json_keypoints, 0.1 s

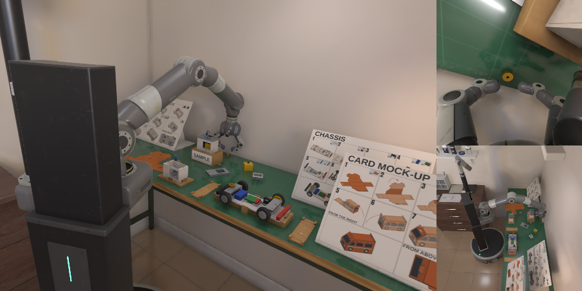R 744 -276 41, 17 6 -98, 8 99 8, 33, tips 0 -29 158, 30 124 157, 0 27 160, -30 124 157. Base. Camera -641 -450 539, 93 15 -33, 19 -98 7
{"arm": {"points": [723.5, -283.7, 158.8, 742.3, -302.5, 38.9, 746.3, -250.0, 42.9], "thumb": [0.0, -29.4, 158.1], "index": [30.3, 124.5, 157.1], "middle": [0.0, 26.7, 160.0], "ring": [-30.3, 124.5, 156.8]}, "base": [0.0, 0.0, 0.000]}

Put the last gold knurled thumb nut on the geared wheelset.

{"arm": {"points": [723.4, -283.8, 139.6, 742.4, -302.4, 19.7, 746.4, -250.3, 23.7], "thumb": [0.0, -29.5, 158.0], "index": [30.3, 124.0, 157.6], "middle": [0.0, 26.8, 159.9], "ring": [-30.3, 124.4, 156.9]}, "base": [0.0, -0.1, 0.000]}
